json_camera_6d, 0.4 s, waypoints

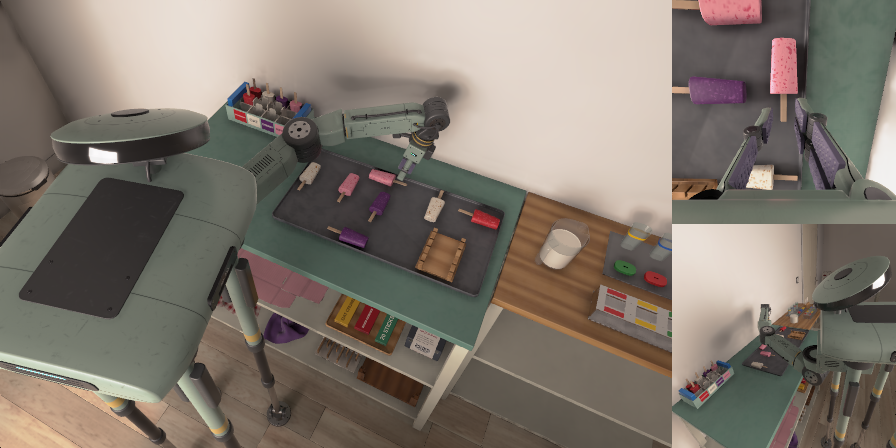R 211 -164 1456, -22 52 83, 42 -71 56, 28. Base. Camera 1124, 2 -61 -79
{"arm": {"position": [0.211, -0.164, 1.456], "rotation": [-0.880, -0.471, 0.061, 0.420, -0.713, 0.561], "gripper": 0.028}, "base": [0.000, 0.000, 0.000]}

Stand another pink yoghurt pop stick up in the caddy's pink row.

{"arm": {"position": [0.211, -0.162, 1.458], "rotation": [-0.880, -0.471, 0.064, 0.422, -0.713, 0.559], "gripper": 0.028}, "base": [0.000, 0.000, 0.000]}
